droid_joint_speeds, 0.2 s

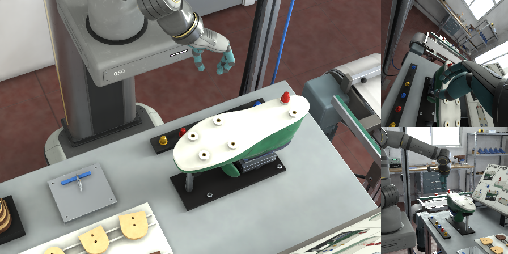R joints 52 -14 43 123 51 65 -94, 385 78 258, 0 0 -100, 45 89 0, 24, tips 13 21 105, 20 58 106, 6 57 106. Torso joints 570. Base. Camera 1105 -370 1223, -51 29 -81, 44 90 5

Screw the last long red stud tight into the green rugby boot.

[0.04, 0.40, -0.21, 0.37, -0.13, -0.17, -0.84, 0.70, 0.000, 0.000, 0.000, 0.000, 0.000, 0.000, 0.000, 0.000, 0.000, 0.000, 0.000, 0.000, 0.00]
